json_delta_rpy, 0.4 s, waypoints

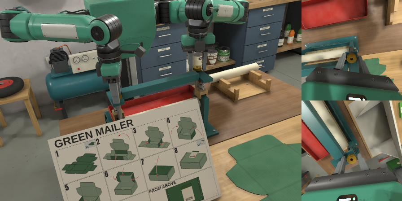R 688 -198 1043, 0 0 -100, 94 -33 0, 38. L 623 128 1042, 0 0 -100, 33 94 0, 38. Base. Camera 1369 -317 1420, -82 28 -51, 36 93 -8

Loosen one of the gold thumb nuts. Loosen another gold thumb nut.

{"right": {"rotation": {"roll": 0.0, "pitch": -0.1, "yaw": -0.1}, "grip": 0.00}, "left": {"position": {"x": -0.1, "y": -0.1, "z": 0.3}, "rotation": {"roll": -0.1, "pitch": 0.0, "yaw": -0.1}, "grip": 0.00}, "base": {"forward": 0.1, "left": -0.1, "turn_left": 0.0}}
